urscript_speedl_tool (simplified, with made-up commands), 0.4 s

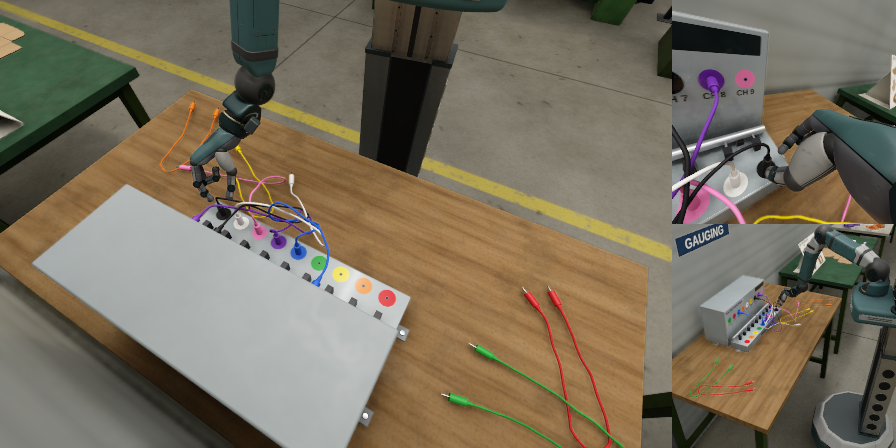R -254 537 431, 7 86 -50, -99 0 -14, 13, tips 17 27 124, 16 66 125, 6 44 67. Camera 1447, -1 83 55, 100 1 0

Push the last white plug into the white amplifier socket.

speedl(in_tool([0.011, -0.051, -0.111, 0.00, 0.00, 0.00]), a=5)
rq_move(211)
set_thumb([0.000, 0.000, 0.000])
set_index([0.000, 0.000, 0.000])
set_middle([0.000, -0.001, 0.010])
